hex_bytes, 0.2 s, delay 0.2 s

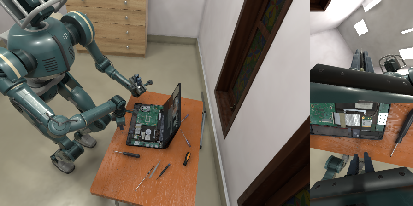R -145 980 767, 1 100 5, 21 5 -98, 15. L -54 728 905, 6 -89 -44, -61 -38 69, 9. Base. Camera 1069, 4 71 70, 100 -5 0

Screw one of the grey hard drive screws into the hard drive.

7DF7DE84C800800800DC37DB85D81678F7DC7B4FFF800800800
